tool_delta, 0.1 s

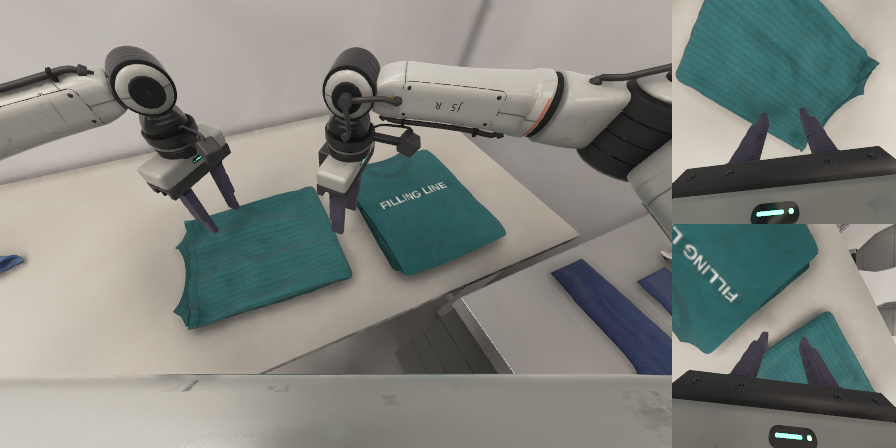R 18 397 305, -1 100 1, -42 0 -91, 56. L -237 397 307, 0 100 -1, -42 -1 -91, 56. Base. Head 0 54. Camera 1289, 0 81 58, 100 0 0

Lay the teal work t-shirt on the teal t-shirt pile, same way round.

R509512501497500519500 L501475501499498519500 B500500500 E501500
